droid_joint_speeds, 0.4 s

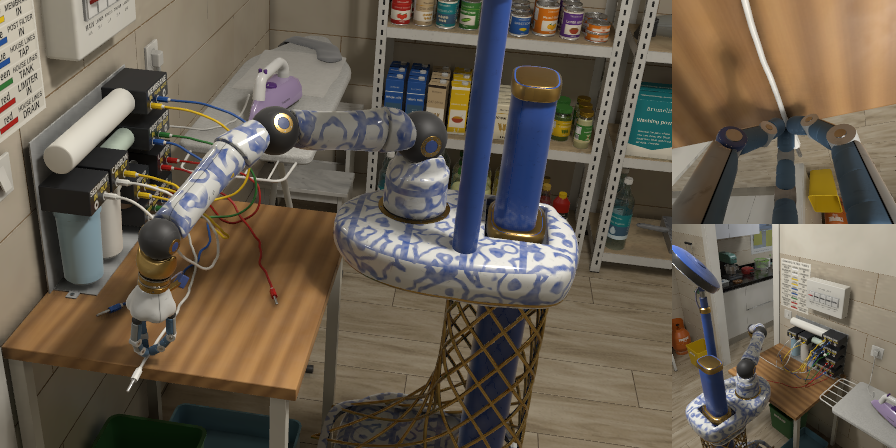R joints -30 75 41 54 125 -61 120, 521 455 35, 16 0 -99, -65 75 -11, 1, tips 0 -7 147, 10 6 145, -3 5 147. Torso joints 582. Base. Camera -39 1747 1075, 14 -87 -48, -98 -18 4

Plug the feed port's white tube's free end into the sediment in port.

[0.16, -0.02, 0.13, 0.11, -0.01, -0.02, -0.60, 0.83, 0.000, -0.031, 0.003, 0.020, 0.011, 0.005, -0.038, 0.022, 0.004, 0.000, 0.000, 0.000, 0.000]
